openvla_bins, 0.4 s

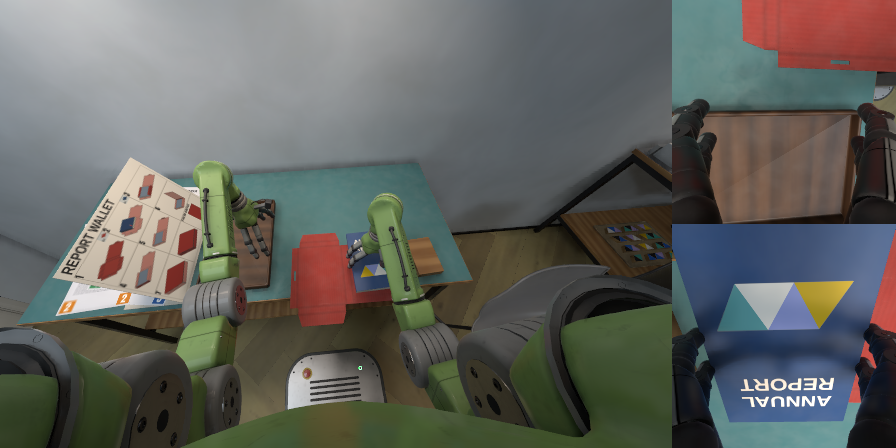R 123 114 747, 1 57 82, -99 11 -6, 126, tips 18 -79 143, 18 80 143, -18 80 143, -18 -79 143. L -238 34 750, 26 60 75, 8 77 -64, 126, tips 18 78 145, 18 -78 144, -18 -78 144, -18 79 144. Base. Head -5 55. Camera 748, 0 -57 -82

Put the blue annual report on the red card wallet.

68 141 128 128 130 131 255 128 128 128 128 128 128 128 128 128 128 128 128 128 128 128 128 128 128 225 128 123 127 128 140 128 128 140 128 128 117 128 128 128 128 128 128
